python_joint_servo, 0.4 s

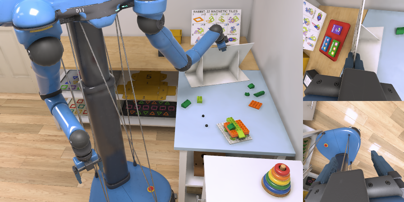R joints -2 -42 128 0 -86 2, 180 -212 815, 0 0 -100, 0 -100 0, 94. L joints 103 31 79 -4 -70 -46, -84 871 1002, -20 61 -76, 78 -37 -50, 7. Torso joints 726. Base. Camera 954 -338 1756, -68 42 -60, 55 83 -5
right.servo_j([-0.033, -0.732, 2.237, 0.000, -1.505, 0.033])
right.gripper.move(0.094)
left.servo_j([1.797, 0.546, 1.371, -0.064, -1.216, -0.797])
left.gripper.move(0.007)
torso.move(0.726)
base.move(0.000, 0.000, 0.000)

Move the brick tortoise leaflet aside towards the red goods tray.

left.servo_j([1.801, 0.548, 1.368, -0.054, -1.218, -0.809])
left.gripper.move(0.056)
